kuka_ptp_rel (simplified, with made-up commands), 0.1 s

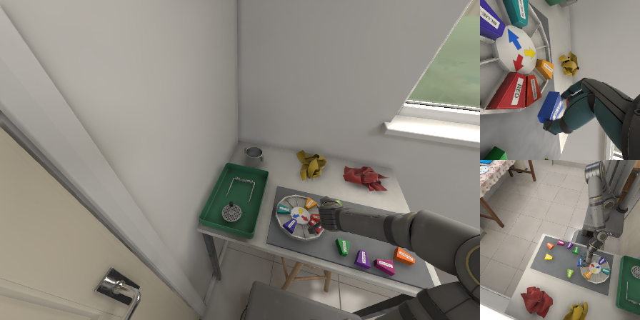R joints 59 29 64 136 56 -41 -104, 470 -44 81, 17 -53 -83, 95 30 0, 30, tips 12 10 105, 12 67 106, 5 38 53. Torso joints 507. Base. Camera 19 182 704, 70 21 -69, 29 -96 0

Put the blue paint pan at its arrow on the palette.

PTP_REL {A1 3.52, A2 0.50, A3 2.21, A4 0.91, A5 -5.98, A6 4.29, A7 -0.59}
GRIP(14.1)
